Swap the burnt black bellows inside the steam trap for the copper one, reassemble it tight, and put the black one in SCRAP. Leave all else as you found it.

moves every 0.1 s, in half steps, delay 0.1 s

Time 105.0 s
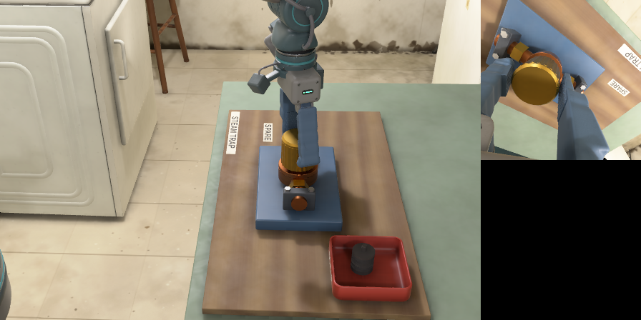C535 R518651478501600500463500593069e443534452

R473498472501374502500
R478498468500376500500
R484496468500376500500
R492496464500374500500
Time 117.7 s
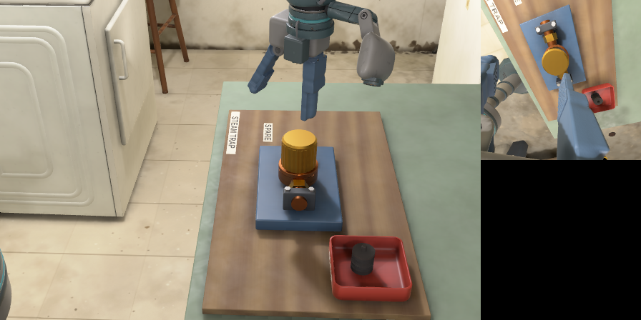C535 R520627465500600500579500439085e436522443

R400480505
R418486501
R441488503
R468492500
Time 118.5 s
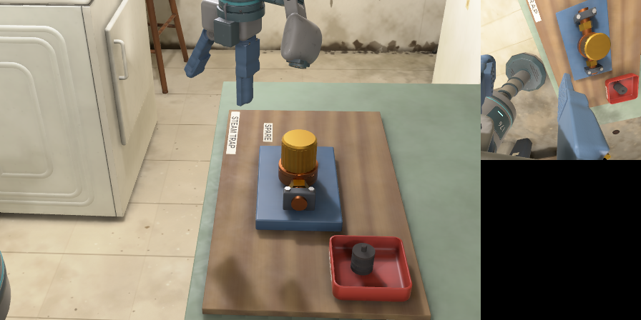C535 R498623467500600500579500439088e420508442

hold
hold
hold
hold
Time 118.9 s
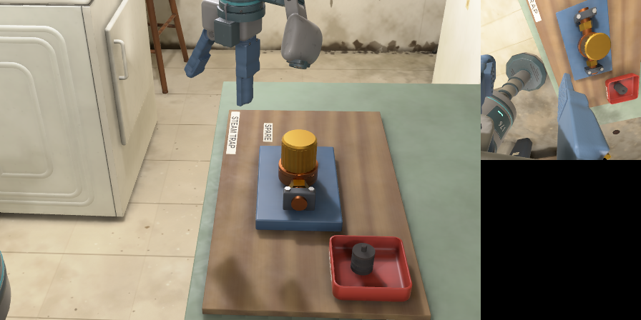C535 R498623467500600500579500439088e420508442

hold
hold
hold
hold
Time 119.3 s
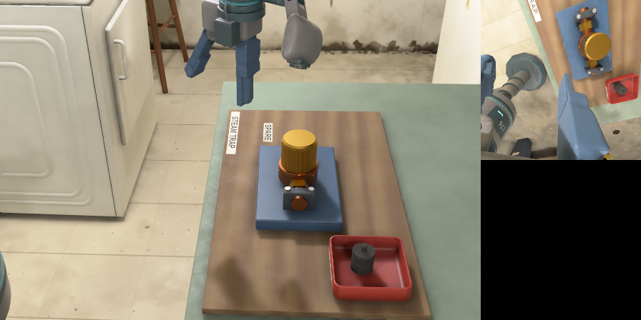C535 R498623467500600500579500439088e420508442

done
